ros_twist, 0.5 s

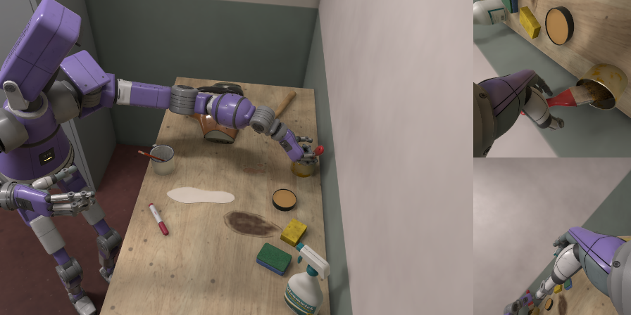R 455 -78 410, 22 97 -8, 97 -20 15, 92, tips 15 -12 123, 19 106 124, 4 85 123, -13 92 123. L 665 638 146, 40 86 -33, -73 51 45, 39, tips 15 -10 125, 15 -83 126, 7 -43 74, -10 -40 66. Camera 1106 -321 1146, -44 54 -72, 75 66 5

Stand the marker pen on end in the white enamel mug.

right_twist: {linear: {x: 0.000, y: 0.000, z: 0.000}, angular: {x: 0.00, y: 0.00, z: 0.00}}
right_gripper: {position: 0.072}
right_thumb: {thumb_x: 0.000, thumb_y: 0.000, thumb_z: 0.000}
right_index: {index_x: -0.003, index_y: 0.000, index_z: 0.000}
right_middle: {middle_x: 0.005, middle_y: -0.031, middle_z: -0.071}
right_ring: {ring_x: 0.005, ring_y: -0.057, ring_z: -0.102}
left_twist: {linear: {x: 0.000, y: 0.000, z: 0.000}, angular: {x: 0.00, y: 0.00, z: 0.00}}
left_gripper: {position: 0.039}
left_thumb: {thumb_x: 0.000, thumb_y: 0.000, thumb_z: 0.000}
left_index: {index_x: 0.000, index_y: 0.000, index_z: 0.000}
left_middle: {middle_x: 0.000, middle_y: 0.000, middle_z: 0.000}
left_ring: {ring_x: 0.000, ring_y: 0.000, ring_z: 0.000}
